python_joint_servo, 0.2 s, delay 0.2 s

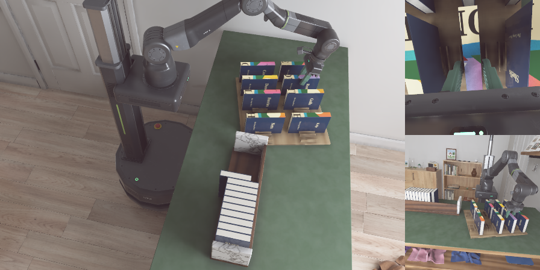R joints -17 68 41 1 87 3, 693 131 104, -27 -7 -96, -24 97 0, 33. Torso joints 504. Base. Camera 531 -1148 1281, -14 59 -80, 97 23 0
arm.servo_j([-0.299, 1.193, 0.720, 0.017, 1.510, 0.050])
arm.gripper.move(0.033)
torso.move(0.504)
base.move(0.000, 0.000, 0.000)

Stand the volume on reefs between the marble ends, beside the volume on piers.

arm.servo_j([-0.300, 1.194, 0.718, 0.017, 1.512, 0.051])
arm.gripper.move(0.000)
